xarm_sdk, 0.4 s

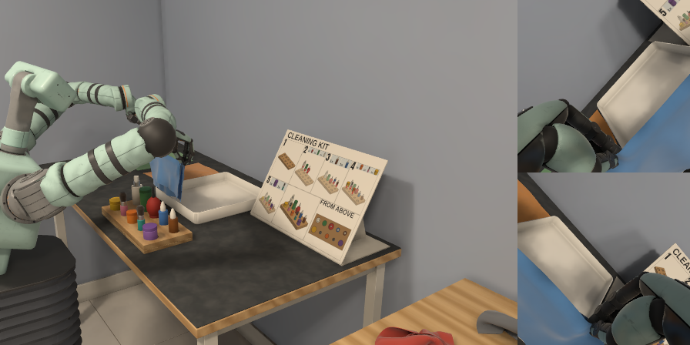R 567 -82 994, 0 -1 -100, 100 1 0, 0, tips 12 38 102, 18 43 105, 4 44 104. L 566 115 993, 0 0 -100, -100 0 0, 0, tips 11 -35 103, 18 -40 105, 3 -43 103. Base. Camera -93 -1449 1461, 54 78 -32, 82 -57 0
right.set_servo_cartesian([566.6, -82.2, 993.7, 180.0, 0.3, 90.3])
right.set_gripper_position(0)
right.move_thumb(12.0, 37.9, 102.2)
right.move_index(17.9, 43.3, 105.3)
right.move_middle(3.6, 43.6, 103.7)
left.set_servo_cartesian([565.8, 114.9, 993.4, -179.7, 0.0, -89.8])
left.set_gripper_position(0)
left.move_thumb(11.0, -35.1, 102.6)
left.move_index(18.3, -40.2, 104.9)
left.move_middle(2.5, -43.1, 103.1)
base.move(0.0, 0.0, 0.0)

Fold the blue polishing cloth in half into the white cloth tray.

right.set_servo_cartesian([566.7, -85.8, 993.5, 179.9, 0.2, 90.3])
right.move_thumb(16.9, 62.7, 87.9)
right.move_index(15.7, 21.4, 93.2)
right.move_middle(4.1, 35.8, 99.4)
left.set_servo_cartesian([565.8, 112.1, 993.9, -179.7, 0.1, -89.8])
left.move_thumb(17.0, -61.6, 87.5)
left.move_index(14.0, -17.0, 90.8)
left.move_middle(3.6, -37.1, 99.9)
